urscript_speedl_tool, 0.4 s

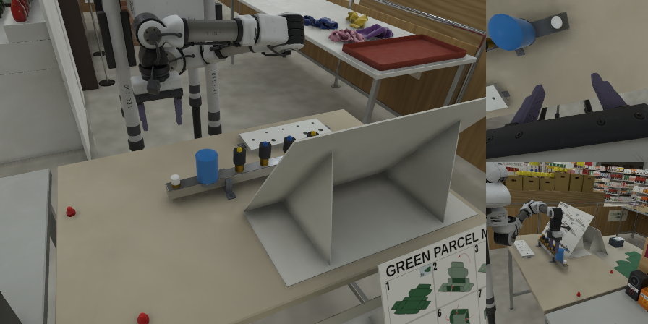R -196 448 764, 0 100 -1, -93 0 -38, 75. Base. Camera 1482, 1 60 80, 100 -2 0

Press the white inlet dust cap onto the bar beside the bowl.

speedl(in_tool([-0.008, -0.001, -0.001, 0.00, 0.00, 0.00]), a=5)
rq_move(69)
set_base([0.000, 0.000, 0.000])
